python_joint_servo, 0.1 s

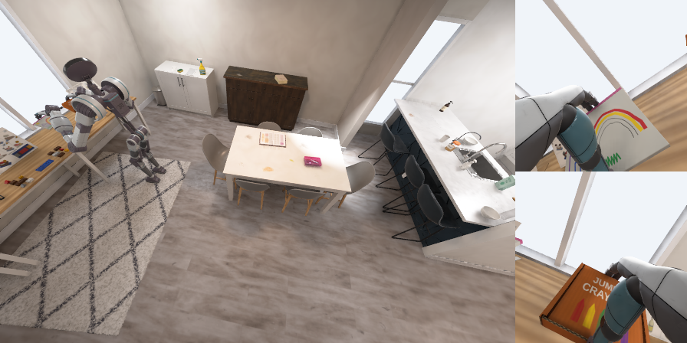R joints 40 30 -23 118 15 -76 41, 738 -176 291, 34 13 -93, 94 -9 33, 119, tips 21 -20 148, 30 137 149, 6 136 152. L joints 43 24 -27 117 -2 -86 34, 739 172 289, 33 14 -93, -94 -9 -34, 119, tips 22 26 145, 30 -139 148, 6 -139 152. Torso joints 537. Base. Camera -1712 1361 1660, 4 -61 -79, -98 -17 8
right.servo_j([0.706, 0.527, -0.400, 2.051, 0.256, -1.321, 0.716])
right.gripper.move(0.119)
right.move_thumb(0.021, -0.020, 0.148)
right.move_index(0.030, 0.137, 0.149)
right.move_middle(0.006, 0.136, 0.152)
left.servo_j([0.746, 0.418, -0.471, 2.039, -0.029, -1.506, 0.595])
left.gripper.move(0.119)
left.move_thumb(0.022, 0.026, 0.145)
left.move_index(0.030, -0.139, 0.148)
left.move_middle(0.006, -0.139, 0.152)
torso.move(0.537)
base.move(0.000, 0.000, 0.000)

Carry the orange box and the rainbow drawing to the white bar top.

right.servo_j([0.611, 0.478, -0.378, 2.000, 0.223, -1.292, 0.673])
right.move_thumb(0.020, -0.008, 0.150)
right.move_index(0.030, 0.127, 0.153)
right.move_middle(0.006, 0.125, 0.154)
left.servo_j([0.640, 0.357, -0.429, 1.987, -0.069, -1.461, 0.535])
left.move_thumb(0.019, 0.017, 0.147)
left.move_index(0.030, -0.124, 0.153)
left.move_middle(0.006, -0.124, 0.155)
torso.move(0.556)
